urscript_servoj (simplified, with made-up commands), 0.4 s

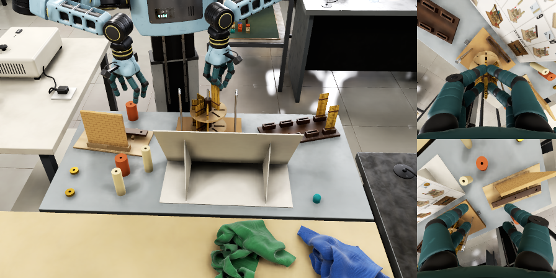R joints 118 56 -116 121 -78 80 16, 403 -198 1062, 0 0 -100, -70 -72 0, 59, tips 19 -38 131, 19 38 131, -19 38 131, -19 -38 131. L joints 113 33 -108 109 -74 79 12, 424 89 1075, 0 0 -100, 50 -86 0, 0, tips 19 7 130, 19 -6 131, -19 -10 131, -19 8 131. Torso joints 773. Base. Camera 1461 -152 1754, -74 15 -65, 20 98 -1
right: servoj([2.0509, 0.9720, -2.0260, 2.1201, -1.3688, 1.3893, 0.2709])
right: rq_move(119)
right: set_thumb([0.019, -0.038, 0.131])
right: set_index([0.019, 0.038, 0.131])
right: set_middle([-0.019, 0.038, 0.131])
right: set_ring([-0.019, -0.038, 0.131])
left: servoj([1.9647, 0.5824, -1.8906, 1.9063, -1.2935, 1.3796, 0.2022])
left: rq_move(255)
left: set_thumb([0.019, 0.007, 0.130])
left: set_index([0.019, -0.006, 0.131])
left: set_middle([-0.019, -0.010, 0.131])
left: set_ring([-0.019, 0.008, 0.131])
set_torso([0.773])
set_base([0.000, 0.000, 0.0000])

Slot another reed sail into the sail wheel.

right: rq_move(118)
right: set_thumb([0.019, -0.039, 0.131])
left: servoj([1.9468, 0.5850, -1.9021, 1.9092, -1.3137, 1.3613, 0.2017])
left: set_thumb([0.019, 0.006, 0.130])
left: set_index([0.019, -0.002, 0.129])
left: set_middle([-0.019, -0.004, 0.129])
left: set_ring([-0.019, 0.003, 0.129])
set_base([0.000, 0.000, 0.0001])
